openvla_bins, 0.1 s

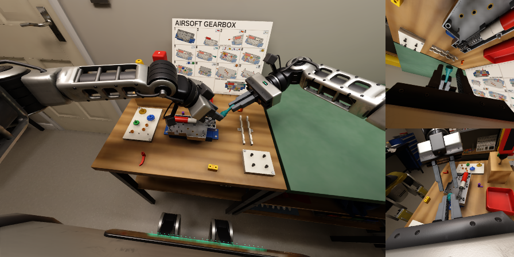R 133 -72 444, -86 48 16, -31 -75 58, 7. L 76 -51 440, 67 26 69, -31 -75 59, 32. Base. Head 6 52. Camera 438, 0 -62 -79

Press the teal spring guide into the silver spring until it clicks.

128 128 128 128 128 128 0 128 128 128 128 128 128 75 128 128 128 128 128
